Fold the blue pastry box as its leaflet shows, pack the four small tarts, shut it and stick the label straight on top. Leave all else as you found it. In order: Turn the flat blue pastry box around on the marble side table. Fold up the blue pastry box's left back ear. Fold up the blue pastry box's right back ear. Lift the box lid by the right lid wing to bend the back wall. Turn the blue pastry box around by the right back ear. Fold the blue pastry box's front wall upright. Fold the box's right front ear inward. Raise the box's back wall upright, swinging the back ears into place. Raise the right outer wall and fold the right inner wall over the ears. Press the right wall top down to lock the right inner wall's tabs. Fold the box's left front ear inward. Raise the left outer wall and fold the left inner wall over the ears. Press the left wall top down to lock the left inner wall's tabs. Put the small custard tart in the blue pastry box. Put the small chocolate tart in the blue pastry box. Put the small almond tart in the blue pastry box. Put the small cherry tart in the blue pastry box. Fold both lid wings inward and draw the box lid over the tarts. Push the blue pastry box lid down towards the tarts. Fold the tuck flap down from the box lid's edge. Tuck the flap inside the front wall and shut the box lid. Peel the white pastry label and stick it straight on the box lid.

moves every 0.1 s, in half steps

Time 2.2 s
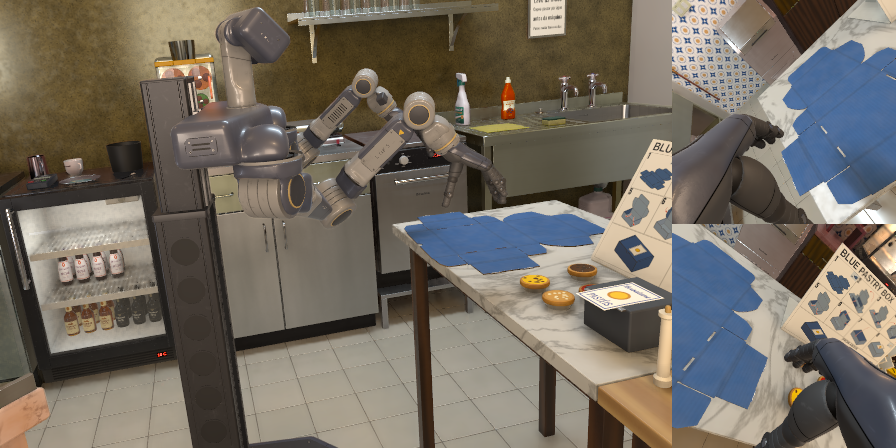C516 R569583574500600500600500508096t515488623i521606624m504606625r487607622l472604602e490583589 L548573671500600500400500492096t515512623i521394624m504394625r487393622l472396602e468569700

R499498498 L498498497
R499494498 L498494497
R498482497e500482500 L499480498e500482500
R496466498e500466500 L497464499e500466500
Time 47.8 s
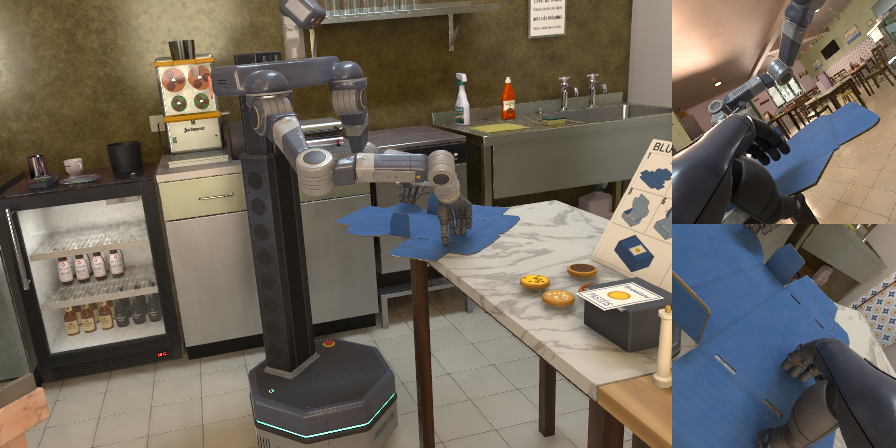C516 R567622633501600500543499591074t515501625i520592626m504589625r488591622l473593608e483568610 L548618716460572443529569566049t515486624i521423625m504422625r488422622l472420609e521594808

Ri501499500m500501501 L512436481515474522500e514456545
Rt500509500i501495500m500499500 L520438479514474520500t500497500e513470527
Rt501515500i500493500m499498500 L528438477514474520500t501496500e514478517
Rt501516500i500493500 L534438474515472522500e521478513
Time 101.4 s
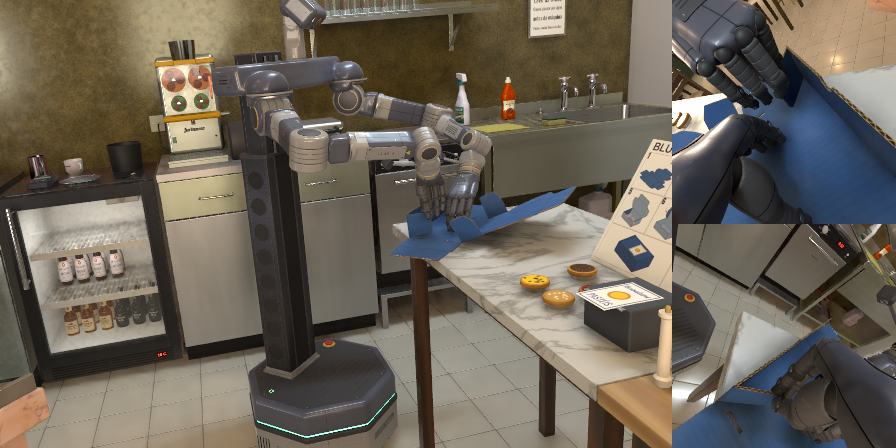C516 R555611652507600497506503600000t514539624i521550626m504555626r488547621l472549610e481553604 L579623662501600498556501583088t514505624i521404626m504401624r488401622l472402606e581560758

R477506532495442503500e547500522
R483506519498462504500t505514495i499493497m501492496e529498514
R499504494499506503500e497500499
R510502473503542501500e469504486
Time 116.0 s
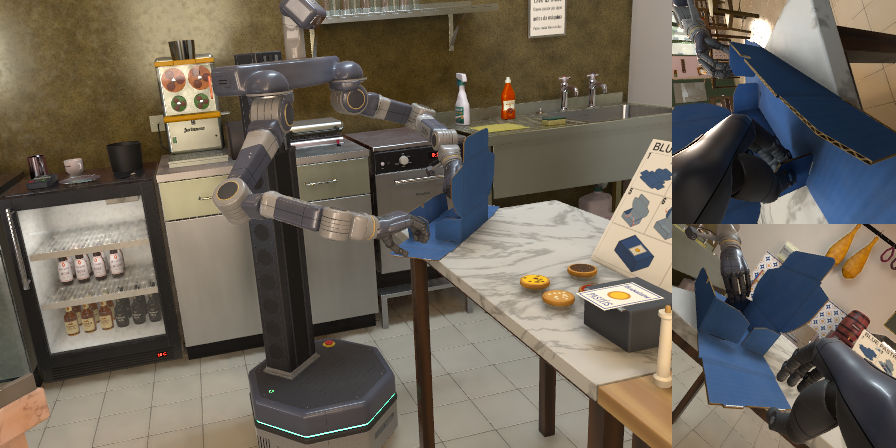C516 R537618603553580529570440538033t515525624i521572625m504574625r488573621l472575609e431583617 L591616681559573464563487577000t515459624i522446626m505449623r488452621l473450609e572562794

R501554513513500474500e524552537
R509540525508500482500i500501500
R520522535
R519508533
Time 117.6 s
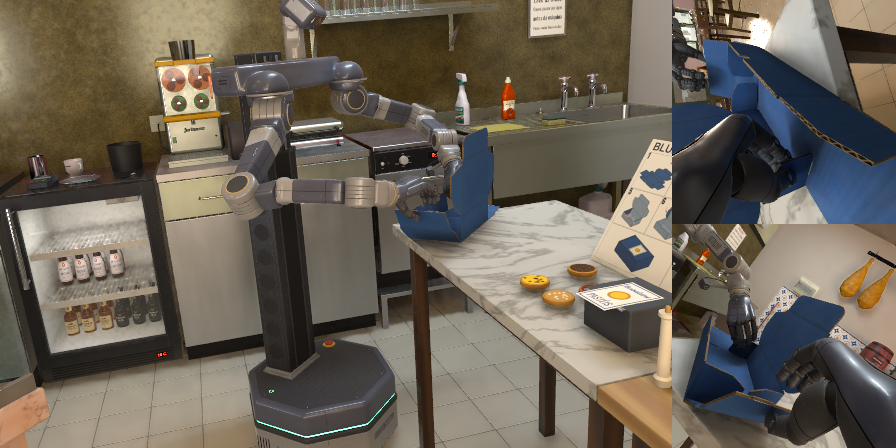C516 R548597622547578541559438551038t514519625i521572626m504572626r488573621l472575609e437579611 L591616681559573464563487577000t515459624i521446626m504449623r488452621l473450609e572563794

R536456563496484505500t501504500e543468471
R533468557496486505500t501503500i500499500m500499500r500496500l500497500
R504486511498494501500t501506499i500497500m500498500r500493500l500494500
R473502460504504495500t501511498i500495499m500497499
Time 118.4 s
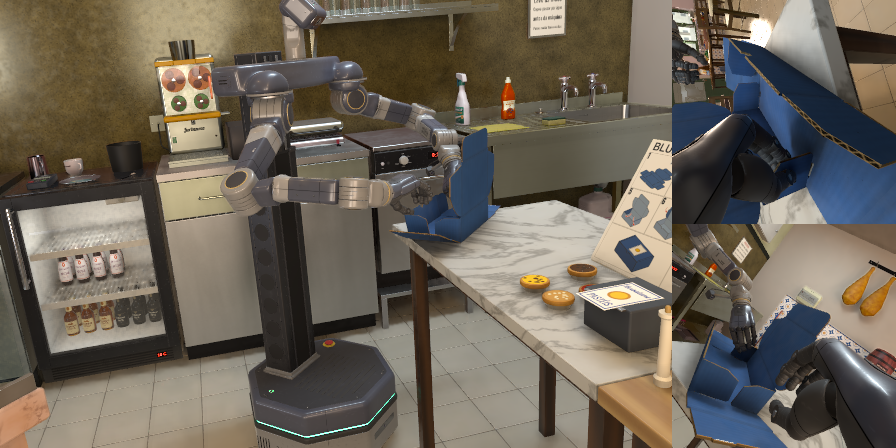C516 R540596612547576545555435552018t516534622i521566624m504568624r488566621l472569609e438576609 L591616681558573464563487577000t515459624i520446626m504449623r488452621l473450609e572562794

R457562441505500493500t500505500i500496500m500496500e508518509
R461572448507500492500t499499503i500497502m500495501r500495500l500495500e517518509
R473580465506498494500t499497502i500498501m500491501r500495500l501495500e527518507
R486578483503498498500t499499501i500497500m500496500r500495500l501495500e531518505
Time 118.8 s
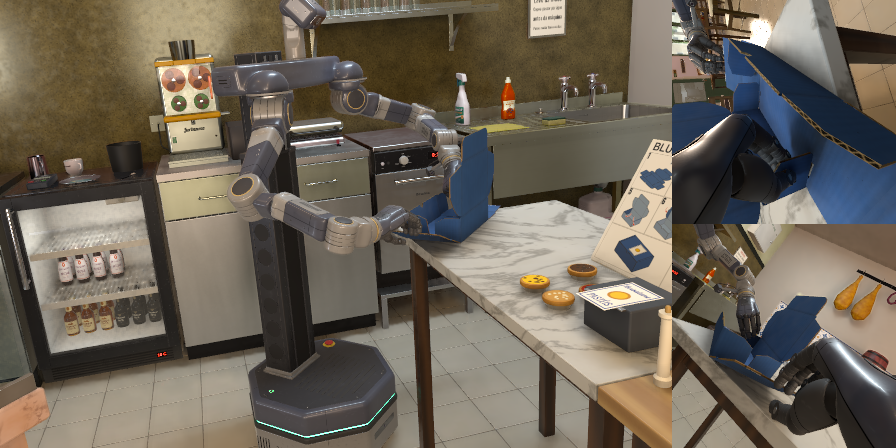C516 R533613602551571549551429549013t515533624i521562626m504560626r488560622l472562609e441580611 L591616681558573464563487577000t515459624i520446626m504449623r488452621l473450609e572562794

R493548495t500503500i500495500m500495500e518510503
Rt500504499i500497499m500500499
Rt500502500i500497500m500498500
Rt500502499i500498499
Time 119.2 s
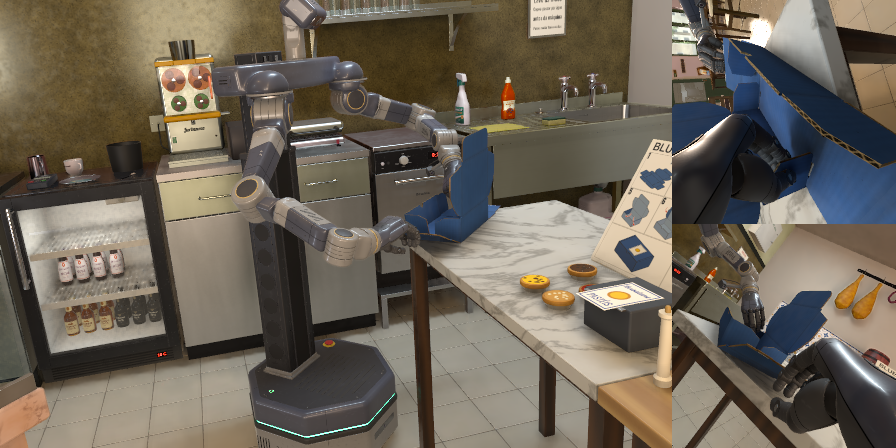C516 R533617602551571549551429549006t515537624i521558625m504558625r488557621l473560609e443582612 L591616681558573464563487577000t515459624i520446626m504449623r488452621l473450609e572562794

R503498505t500500501i500499501
R513496527500492500500t500503500i500499500
R526488550500484500500t500500501i500500501
R529468550500484500500
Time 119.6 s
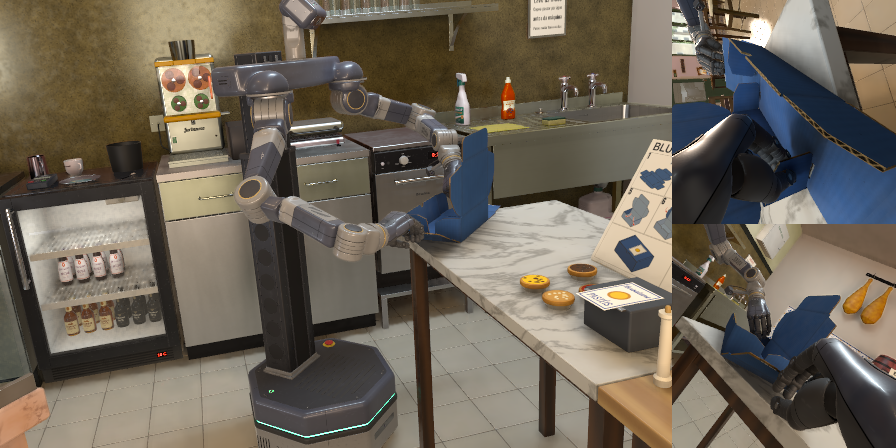C516 R536614608547571553547429553003t515538624i521557626m504554624r488557621l473560609e445582612 L591616681559573464563487577000t515458624i520445627m504449623r488452620l473450609e572562794

R526450541500486500500t500498500i500501500r500501500e509484488
R526448542500488500500m500505502e511482487 Lt504465481i498530484m500505499r500500501
R529452548500488500500t500498500i500501500m500507503r500501500l500501500e515486489
R532458553498488501500i500501500m500507503r500501500
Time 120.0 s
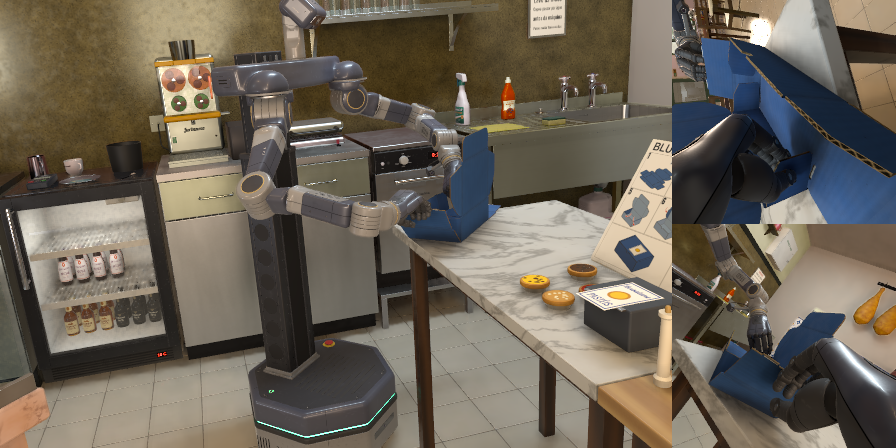C516 R542603617542571557542429557007t515536624i521558626m504558626r488558621l473560609e447579610 L591616681559573464563487577000t515458624i521445627m504449624r488452621l473450609e572562794

R532460553500490500500t500496500i500504500m500508501r500504500l500504500 Lr501504498
R535470554500490500500t500496500m500507500
R537484557500488500500i500503500m500506500e534494495
R536498560t500493500i500507500m500513501r500507500l500507500e530500499
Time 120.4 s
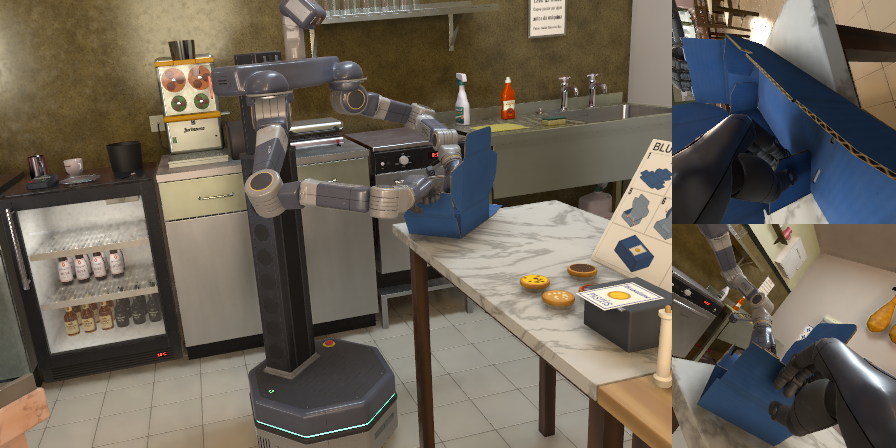C516 R549598628538571560538429560012t515532624i521562626m505557623r488562621l473564609e452578608 L592616681559573465562487577000t517460624i521445627m504451623r489456619l473450609e572562794

R537510562t500496500i500504500m499514503r500504500l500504500e524508505 L495510499502502503500m501502499
R532526553494498506500t500489500i500511500m499525503r500511500l500511500e521506504 Lt503462478i498525488m501504497
R526534541485498511500t500497500i500503500m499520503r499508501l500503500
R514532520476500514500t500491500i500509500m499522500r500512500l500509500
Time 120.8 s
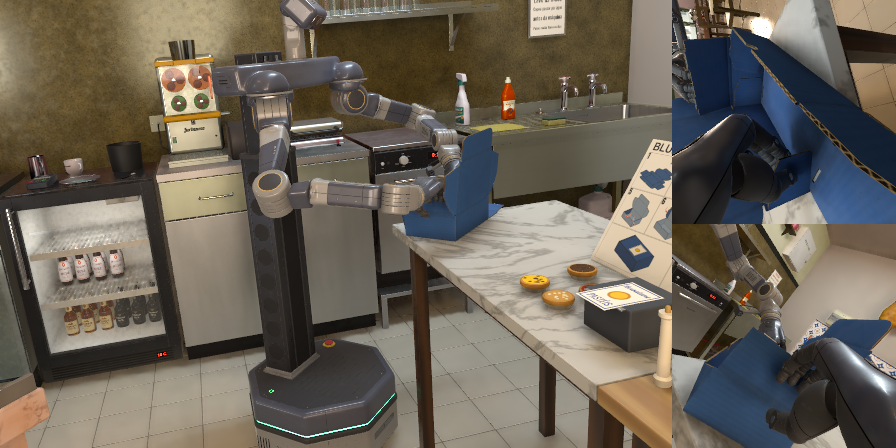C516 R555603637534576555540435565035t515524624i521570626m504578625r487572622l473573609e456579609 L591616681559573464562488577000t517458624i521445627m505450623r488455620l473450609e572563794

R505528509470500517500t500496500i500503500m500511500r500504500l500503500 Lt504464480m500507497r500502499
R501526506468500521500t500494500i500506500m500509500r500504500l500505500
R501520506470500520500i500503500m500502500e512456477
R499514503482500513500m500496501
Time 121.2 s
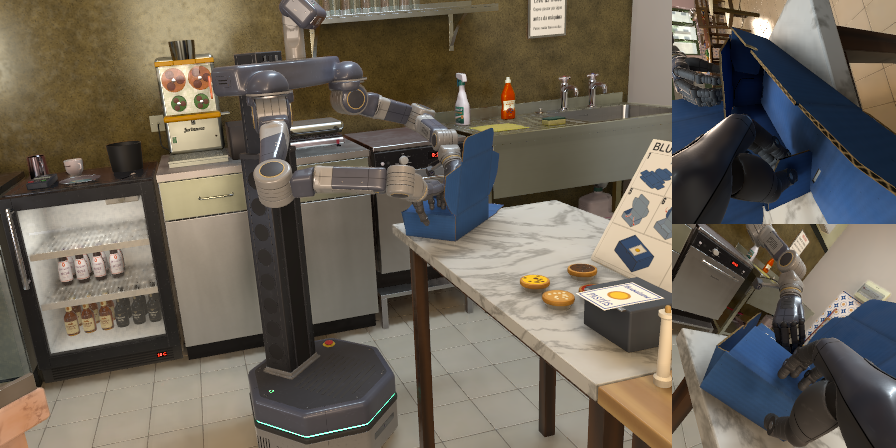C516 R555607638524590537547456576050t515518624i521577625m504589625r487577622l473578609e458571605 L591616681559573464563487577000t517458624i521445627m505450623r488455620l473450609e572563794

Rm500490501
R498510501497500502500m501489500
hold
Ri500499500m500491499
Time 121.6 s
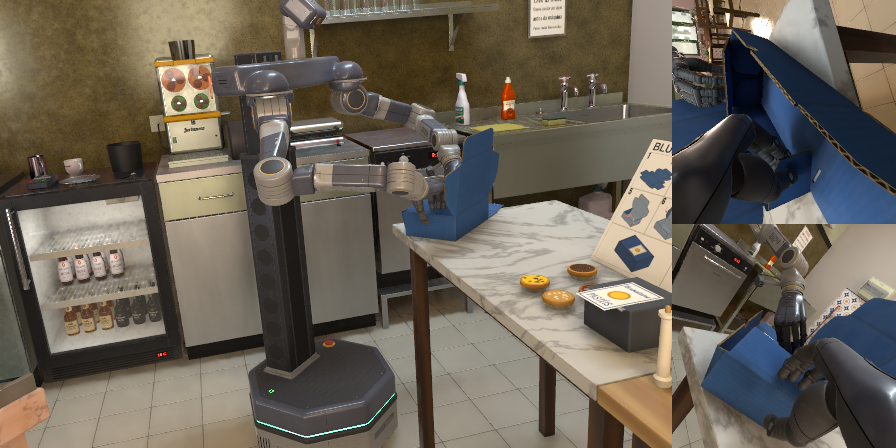C516 R555607638523590537548457577047t515517624i521577625m504581625r487577622l473579609e458570604 L591616681559573464563487577000t517458624i521445627m505450623r488455620l473450609e572563794

R498506504497504502500t500494500i500506500m500499500r500506500l500506500
R496498514494516506500i500507500
R491496524492524509500t500492500i501512500m500504500r500507500l500508500
R481498531493528511500i501510500m500507501r500505500l500503500
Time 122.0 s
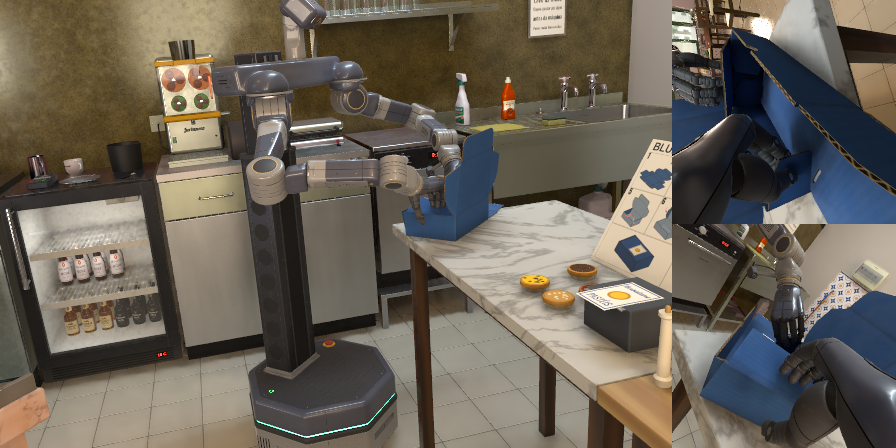C516 R554606641524593530559462571058t515510624i521586625m504581624r487584622l472587609e453569603 L591616681559573464563487577000t517458624i521445627m505450623r488455620l473450609e572563794

R476502534497530511500t500495500i500509499m500509501r500505500l500505500e457478493
R476504534499532510500t500496500i500503500m501510501r500504500
R477506532499532510500t500494500i500502500m501511501r500505500l500505499
R477504529499534510500m501510501r500504500l500503499 Lt504465480i497526487m500506496r501503499
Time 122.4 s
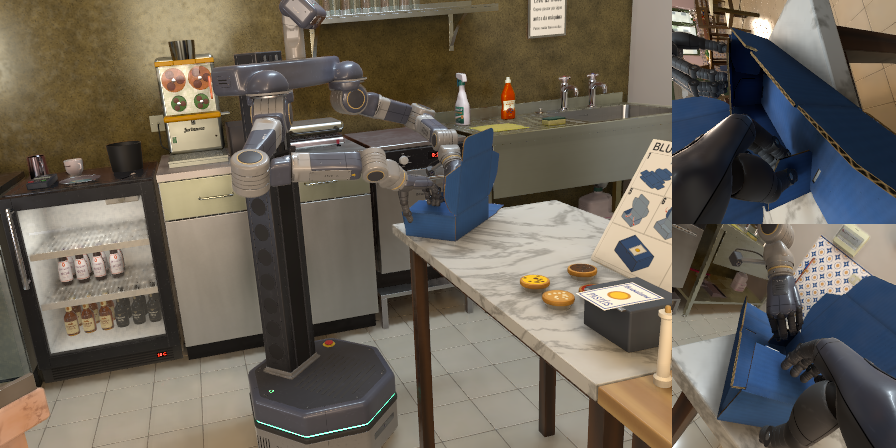C516 R550606647524594524575467557071t515505625i521592625m504590625r487589622l472591608e444563602 L591616681559573464563487577000t517458624i521445627m505450623r488455620l473450609e572562794

R478504526499534507500t500495500i500502500m501509500r500505500l500504498
R480504525501532506500m501506500
R480504525501532506500t500496500i500503500m501505500r500504500l500504498e500452488
R482502524501530506500m501502500e494500501
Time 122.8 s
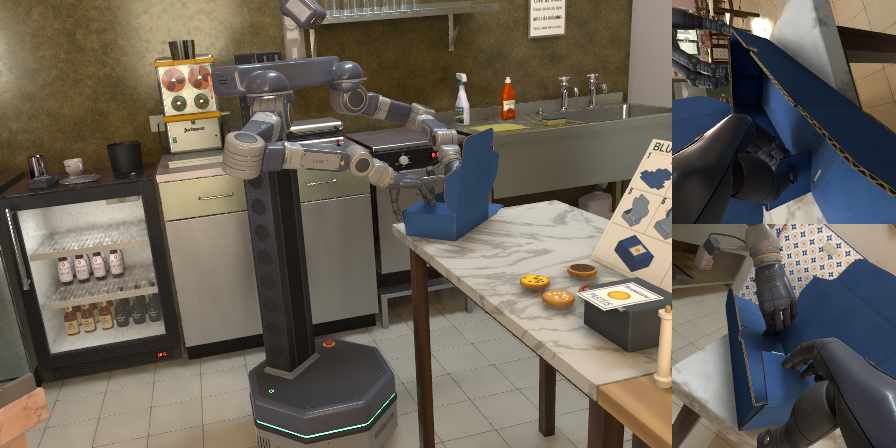C516 R545607653525595517589471534084t514499624i521595625m504602625r487595622l473592608e442552599 L591616681559573464563487577000t517459624i522445627m504450623r488456620l473450609e572563794

R487502521502528503500t501497500i500503500m500501500r500503500l499506498e484552516
R490502522501530502500m500499500e479592532
R490502522499534503500t500501500i500499500r500499500l499502499e486608545
R497502518500536500500t500502500m500495500e494606554
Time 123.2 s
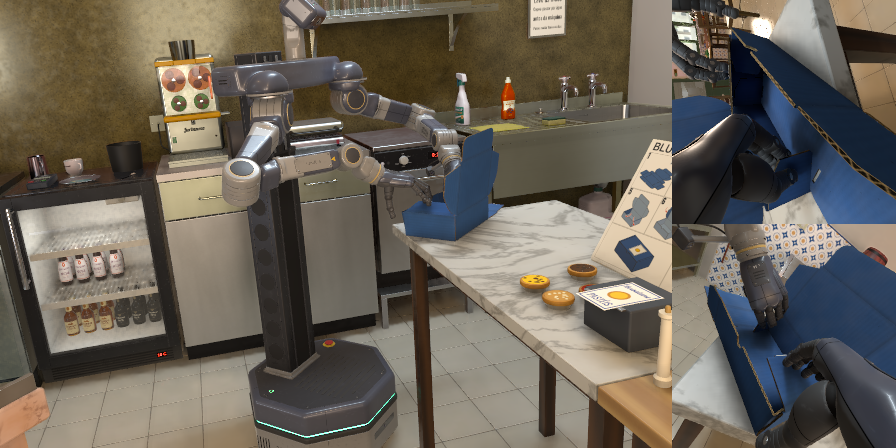C516 R543607657528595512595471511087t515498625i521597625m504602625r487596622l473594607e437569605 L591616681559573464563487577000t517459624i522445627m504450623r488456620l473450609e572563794

R504502516500536496500t500504500i500495501m500494501r500496500l500499501e501602562
R507504517501536493500t500503500m500494501
R507506517501534493500m500495500
R505504509501522497500i501500500m500495500
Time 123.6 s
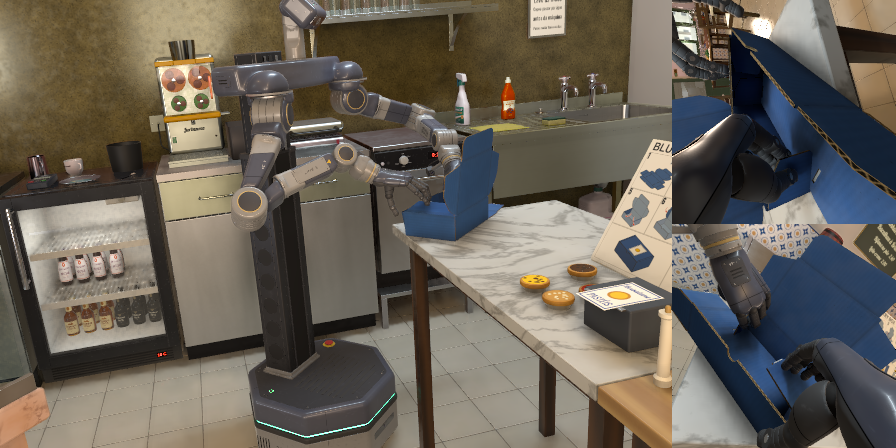C516 R545607661535593505593465487077t515501625i520592626m504594625r487593622l473594607e438590620 L591616681559573464563487577000t517459624i522445627m504450623r488456620l473450609e572563794

R501504502500510500500t500504500m499500500
Rt500509500i500497500m499500500 Li497527486m501506497r501504498
Rt500514500i500494500m500498500
Rt500501500i500500499r500498500l500496502
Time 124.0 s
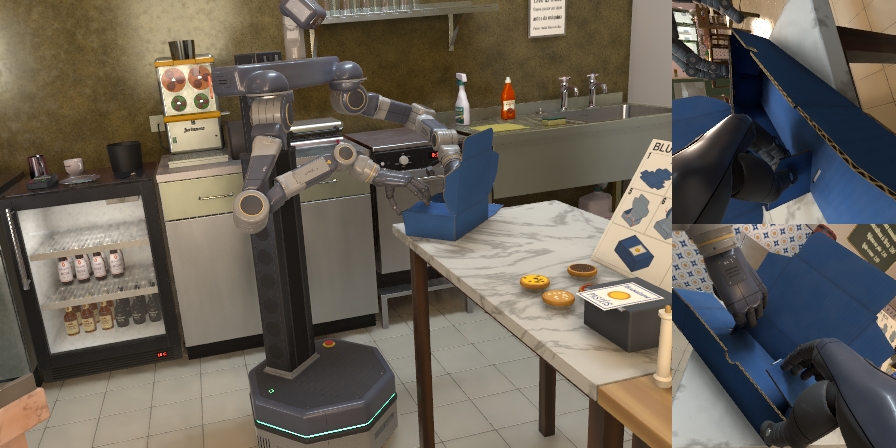C516 R545607660536593504592465485065t515512625i521590626m504593625r487593622l473594607e438593623 L591616681559573464563487577000t517459624i521445627m505450623r489456620l473450609e572563794

R502502499495494496500i500497500m500495500r500495500 L498510501
R502504496491488489500t500497500i500496500m500493500r500493500l500494502
R502504496489486485500t500503500i500495500m500495500r500495500l500494501
R502504496488486484500t500506500i500493500m500493500r500494500l500495500
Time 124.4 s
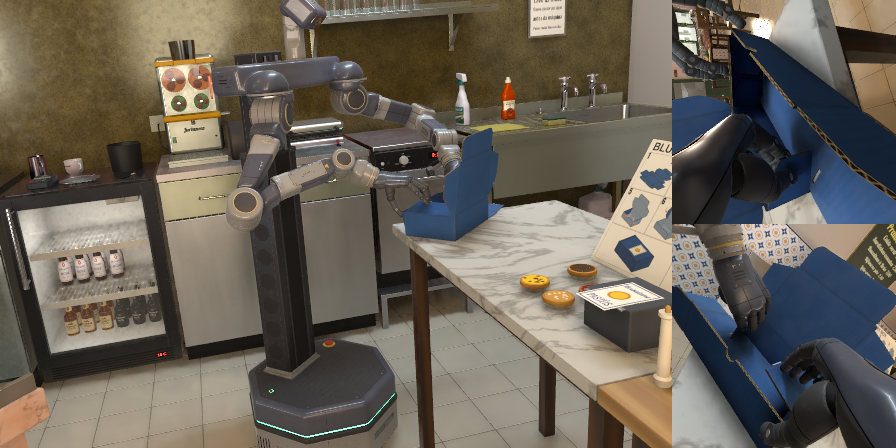C516 R546607659544590501590456495062t515510625i521587625m504587625r487586622l473586610e434590622 L591616681559573464563487577000t517459624i521445627m505450623r489456620l473450609e572563794

R503504498488486484500t500503500i500490500m500489500r500495500l500497500
R503504498489488485500t500498500i500495500m500495500r500495500l500497500
R501504497494492490500i500495500m500495500r500495500l500496500
Rt500501500i500499500m501500500r500494500l500494500
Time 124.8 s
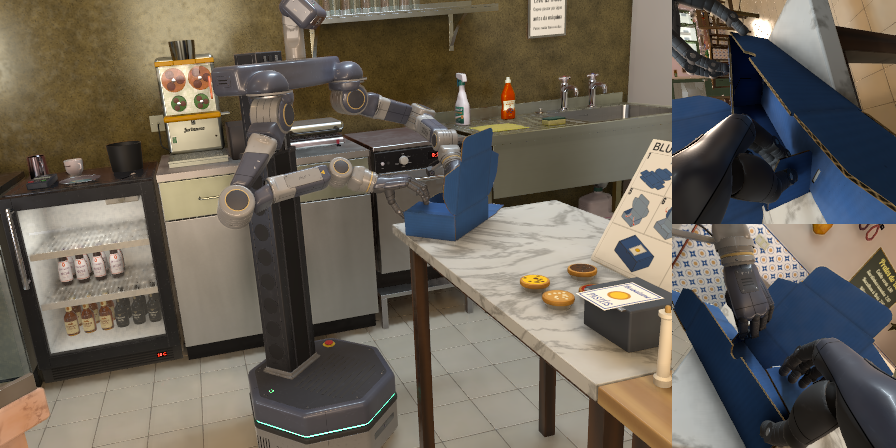C516 R547608659552585499585448504056t516509625i521581625m504580625r487579622l473581610e429588622 L591616681559573464563487577000t517459624i521445627m505450623r489456620l473450609e572563794

Rt500508500i500496500m500498500
Rt500514498i500494499m500497499
R500500500t500515498i500493499
Rt500510499i500493500m500495500r500498500l500498500
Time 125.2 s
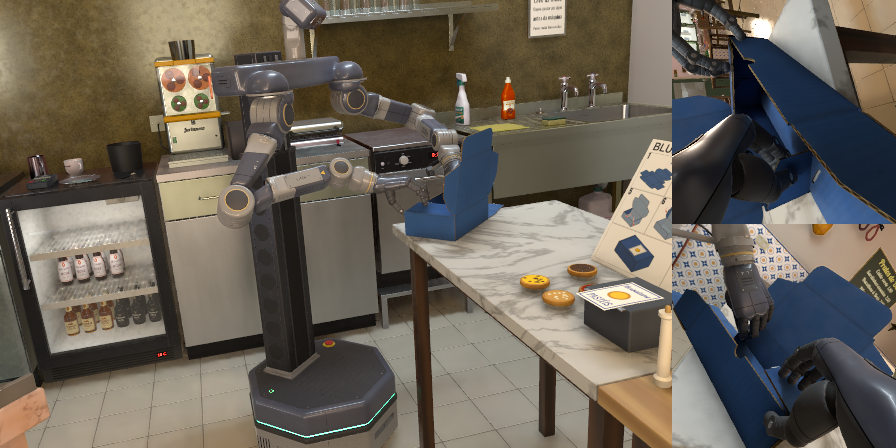C516 R547608659552585499585448504042t516520624i521577625m504577625r487576622l473578610e429588622 L591616681559573464563487577000t517458624i521445627m505450623r489456620l473450609e572563794

Rt499503500r500495500l500495500 Lt505465481i498527487
Rt499503500i500495500m500496500r500494500l500495500
Rt499504500i500495500m500496500r500495500l500495500
Rt499503500r500496500e498510513
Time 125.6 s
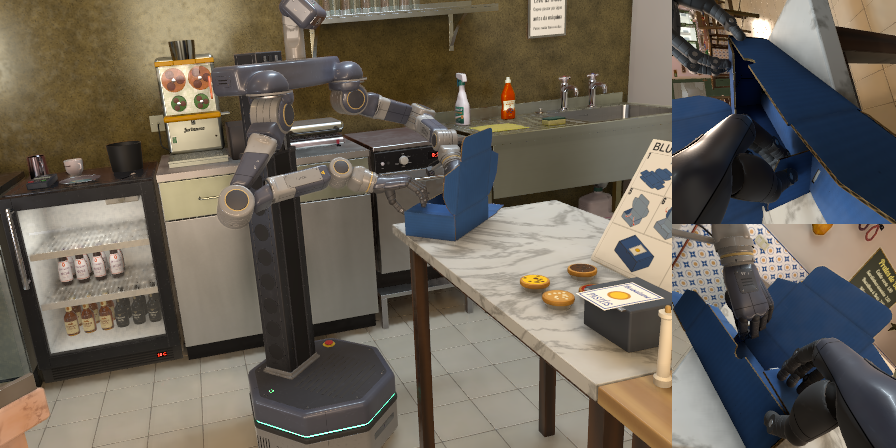C516 R547608659552585499585448504038t516520624i521573626m504573625r487569622l472572610e429588622 L591616681559573464563487577000t517458624i521445627m505450623r489456620l473450609e572563794

Rl500497500e490528535
Rt500502500i500499500e487538554
Rt500501500e488538560
Rm500499500e491536561
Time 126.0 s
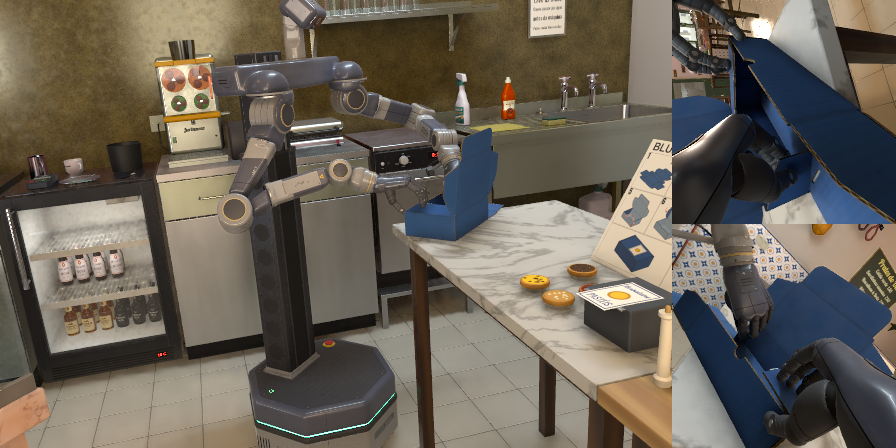C516 R547608659552585499585448504038t516520624i521572626m504572625r487568622l472569610e426595633 L591616681559573464563487577000t517458624i521445627m505450623r489456620l473450609e572562794

Rt499500500e494534563
Re497532564
Re500528564
Re503526563 Lm499506497r501504497
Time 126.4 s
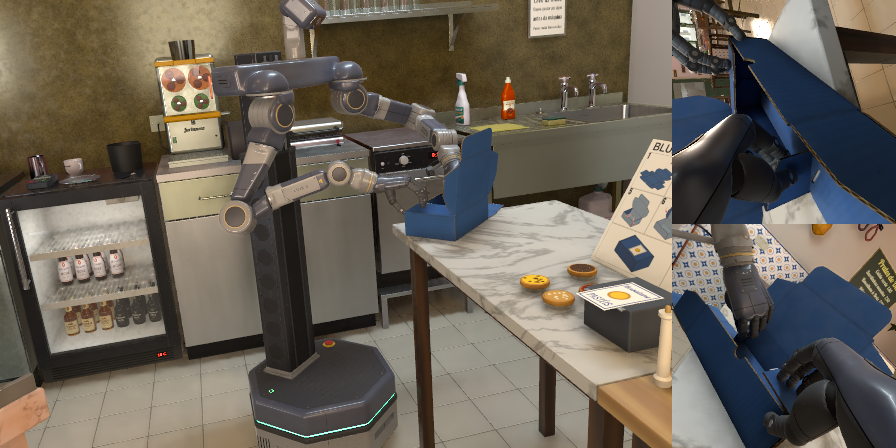C516 R547608659552585499585448504038t516519625i521572626m504572625r487568622l472569610e425602647 L591616681559573464563487577000t517458624i521445627m505450623r489456620l473450609e572562794

Re505516541
hold
Ri500501500
Lt505466481m501505498r500503498
hold
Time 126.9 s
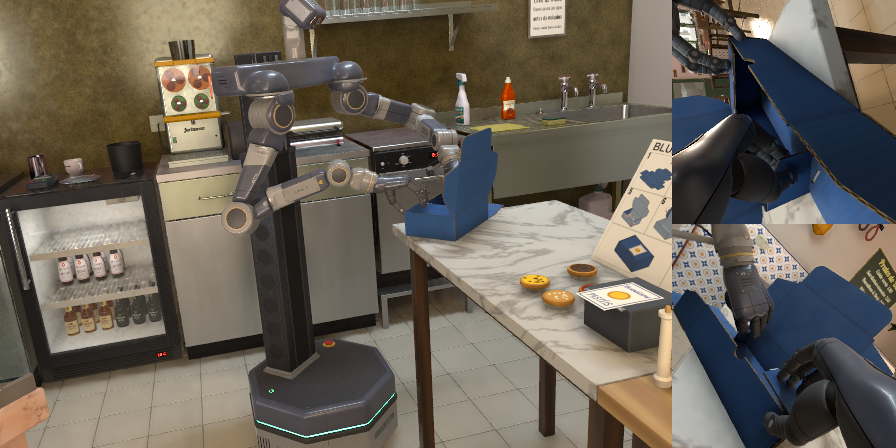C516 R547608659552585499585448504039t516519625i521573626m504572625r487568622l472569610e426604652 L591616681558573464563487577000t517458624i521445627m504450623r489455619l473450609e572563793

R498502501499500503500m501500500
R495502503501508513500t499498500i500502500m500503500r500504500l500504500e521510509
R491500505502514524500r500506500l500507500e542518513
R491498500500508525500t500490500i500511500m500510500r500516500l500517500e547518510
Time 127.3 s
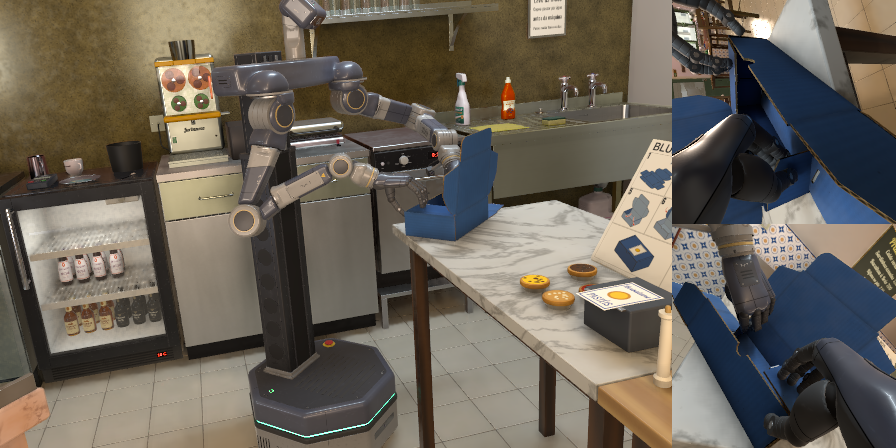C516 R546608659542591497591458499044t515517625i521576626m504577626r487573622l472575610e430606653 L591616681558573464563487577000t517458624i521445627m504450623r489455619l473450609e572562794

R491500496499498523500t500498500i500503500m500502500r500508500l500509500e540514502
R490502490498482517500t500491500i500509500m500509500r500512500l500510499e530506488
R493504483497470511500t500488500i500512500m500515500r500513500l500510497e521500476
R497504479497466506500m500515499l500510498
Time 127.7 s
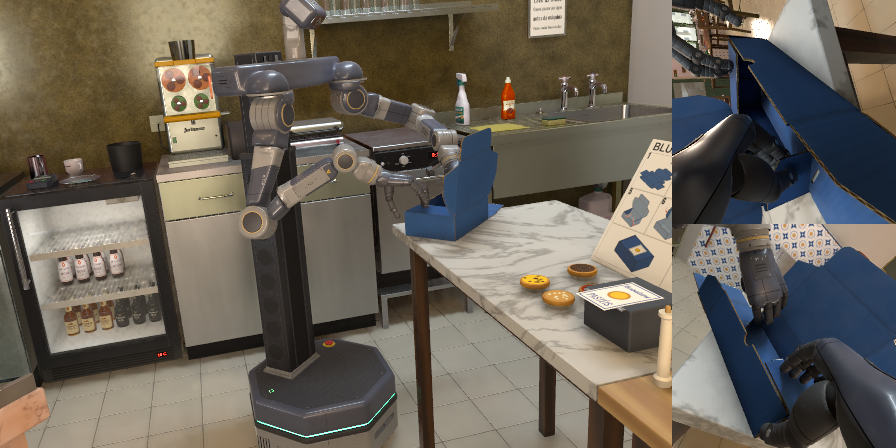C516 R544608657531595501594469514070t515505625i521589626m504591626r487590622l472591608e437608651 L591616681558573464563487577000t517458624i521445627m504450623r489455619l473450609e572563794

R503502477498464504500t500498499i500501499m500507499r500501499l500502500
R509502479497464499500t500499499i500501499r500500499l501500500
R512502477498464497500t500503500i500499500m500496501r500498500l500497501
R516502475501464497500i500498500m500494501r500499500
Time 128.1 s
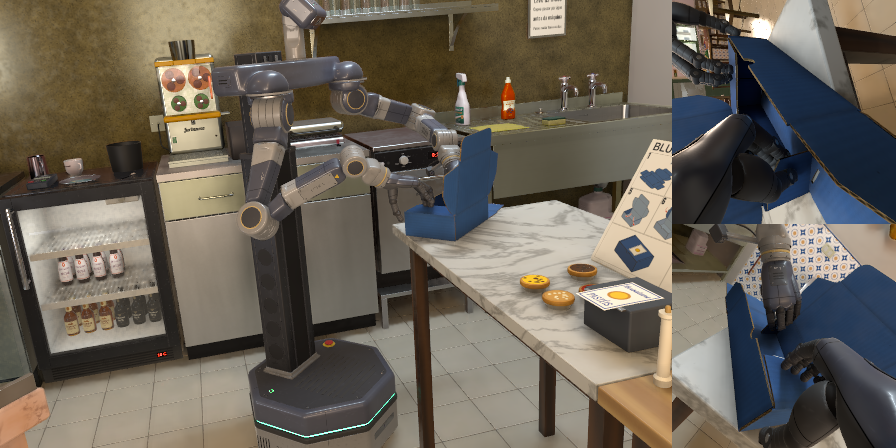C516 R546608653530595508586469540073t515504624i521591625m504593625r487590622l473589609e440603638 L591616681558573464563487577000t517458624i521445627m504450623r489455619l473450609e572563794

R517502477504464495500t500505500i500494500r500495500l499498500
R518504478507466496500m500495500
R520504479508466498500t500505500i500494500m500495500r500495500l500499499
R521504481508466498500t500504500i500494500m500495500r500496500
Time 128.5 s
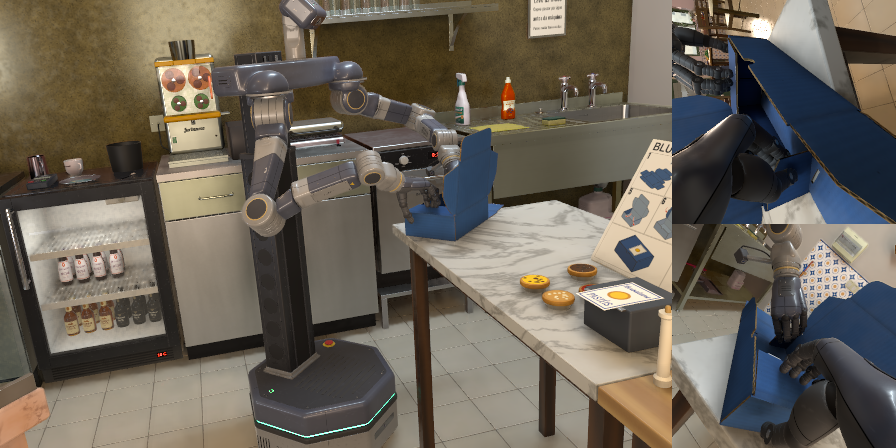C516 R551608649529593521571464560061t515510624i521585625m504588625r487585621l473583611e446596625 L591616681558573464563487577000t517458624i521445627m504450623r489455619l473450609e572563794

R521504481509466495500t500505500i500494500m500492500r500495500l499498499
R521504481509466495500t500504500i500495500m500495500r500495500l499498498
R520504482508468498500t500504500i499496500m500495500l499507498
R512504489504482500500m500495500
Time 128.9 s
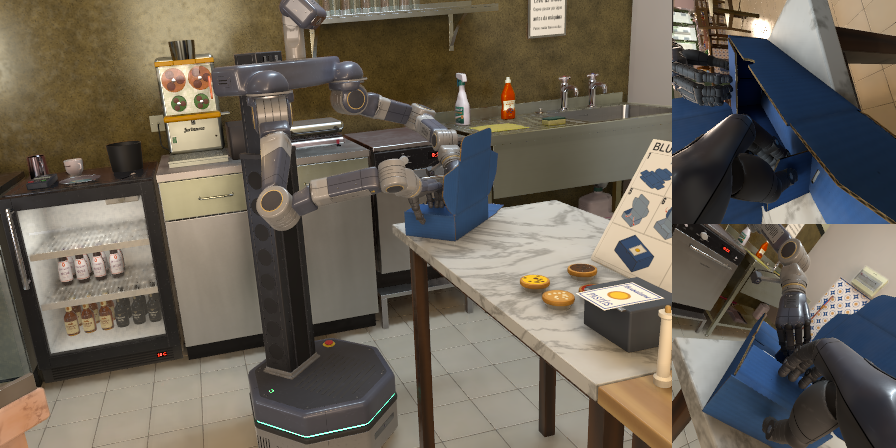C516 R555608646525591534553458573051t515515624i521579625m505582625r487579621l472587609e457591619 L591616681558573464563487577000t517458624i521445627m504450623r489455619l473450609e572563794

Rt500503500i500498500m499499500l500501500
Rt501508500i500495500m499497500l500499500
Rt501514498i500492499m500496499 Lt505466482i498528486m501506497
R497506499497500502500t500508499i500493500r500496500l500501500
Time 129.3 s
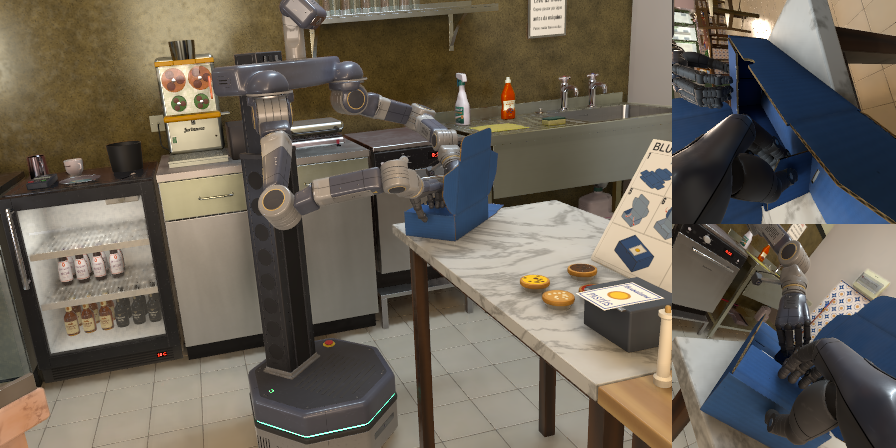C516 R555608646525591534553458573040t516523624i521576625m504579625r487579621l472587609e458590618 L591616681558573464563487577000t517458624i521445627m504450623r489455619l473450609e572563794

R496516498489500509500t500506499m500496500r500493500
R496524498480500514500t500501500i500496500m500499500
R497520499484500512500t500501500i500494499m500497500r500495500
R497510499
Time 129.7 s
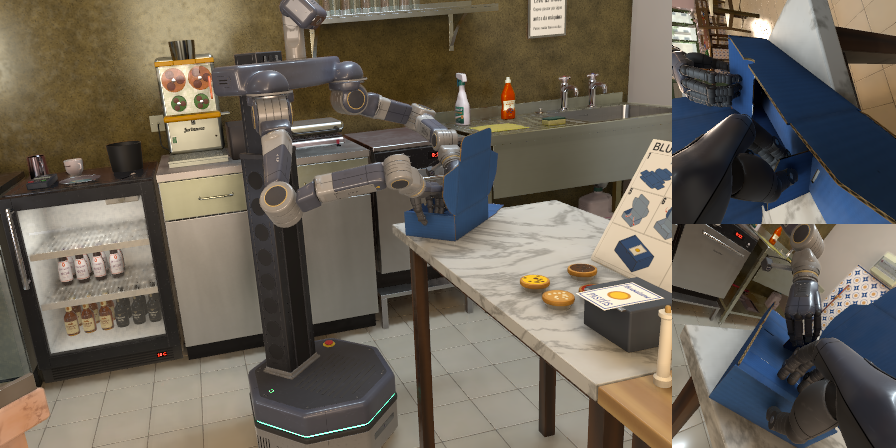C516 R555611645518595525555469577035t516525623i521575625m504576625r487572621l472587609e459588616 L591616681558573464563487577000t517458624i521445627m505450623r489455619l473450609e572563794

Rt499494501i500499500r500503500l500491500
Rr500505500
R497504499497500502500t500500501i500501500m500501500r500501500l500499499
R499510503487500510500t501507499i500496499m500498500r500499500l500496499e512480484
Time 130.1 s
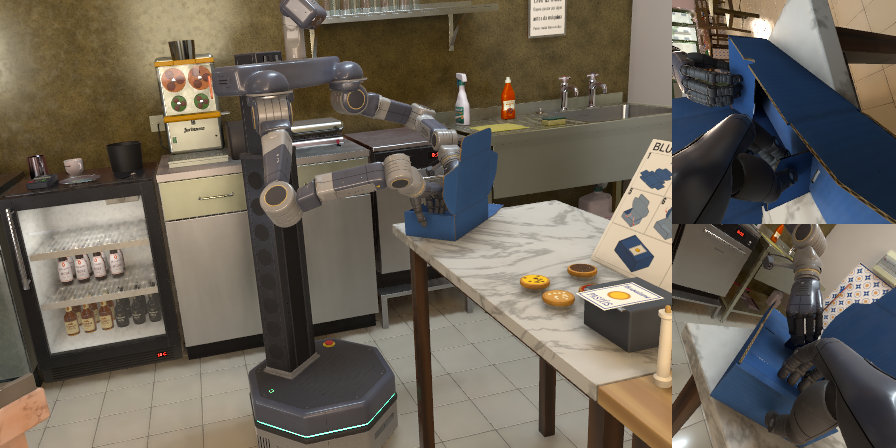C516 R555612645517596523556471578039t515522625i521576625m504577625r487575622l472581609e459588616 L591616681558573464563487577000t517459624i521445627m505450623r489455619l473450609e572563794

R503518505476500518500m500498500r500499500l500493500
R502522503472500520500t500505499i500496500r500499500
R499522503474500519500
R498518501t500502500i500498501m500498500l500497500
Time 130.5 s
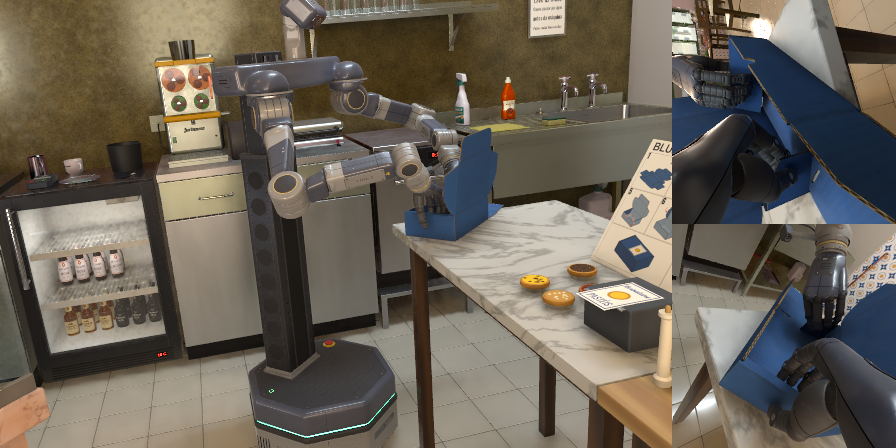C516 R555616645504600506558493581030t515528623i521572625m504575625r487573621l472573609e465581612 L591616681558573464563487577000t517458624i521445627m505450623r489455619l473450609e572563794

R497510499t500502500r500499500
R496508498t500503500i500497500m500498500l500498500
R496506498501500497500m500498500l500498500
R496506498502502496500t500503499i500497499m500498500r500499500l500498500
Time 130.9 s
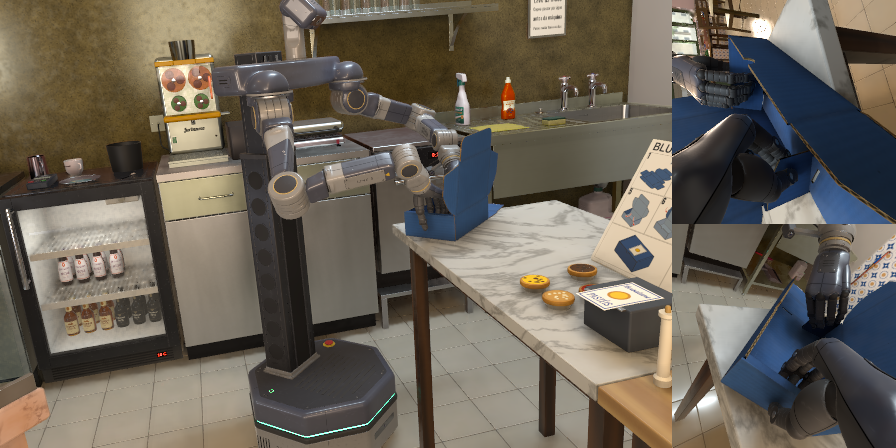C516 R554617645505600506558492581025t516531623i521570625m504572625r487572621l472570609e465581612 L591616681558573464563487577000t517459624i521445627m505450623r489455619l473450609e572563794

R496506498503502498500t500504499i500496499m500498500l500498500
R496506498503500498500t500505499i500496500m500498500
R497506499503500498500t500505499i500495500m500498500r500499500
R497506499509500495500t501506499m500498500l500499500
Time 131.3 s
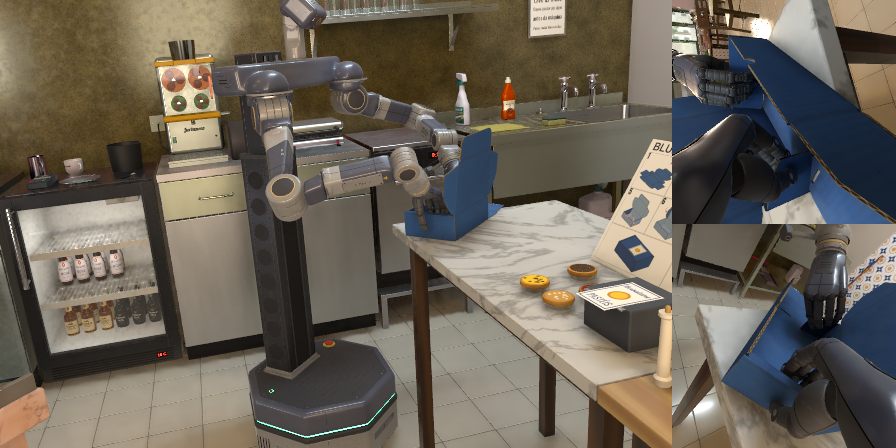C516 R554617645507599510558488581020t515533623i521567625m504569625r487571621l472568609e463583613 L591616681558573464563487577000t517459624i521445627m505450623r489455619l473450609e572563794

R497504499513500490500t501507498i500494499m500497500r500499500l500498500
R496502498515500489500t501509498i500494499r500498500
R497502499515500489500t501510497i500493498m500497499l500498500
R498502501515500489500t501510497i499492498m500497499r500498500
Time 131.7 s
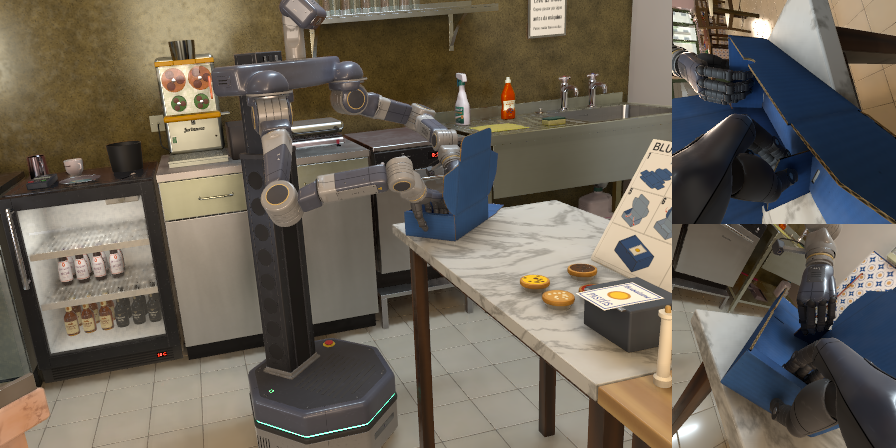C516 R554617644515597520556475579016t516535622i521566625m504567624r487569621l472566609e460587616 L591616681558573464563487577000t517459624i521445627m505450623r489455619l473450609e572563794

R498500501515500489500t501511497i499492498m500497499r500498500l500498500e486514512
R500500500515502489500t501512497i499492498
R500498500515502489500t501513496i500492498m500497500r500498500 Lt506467482i498529485r500502499
R499498503513500490500t501514495m500497499r500498500l501498500
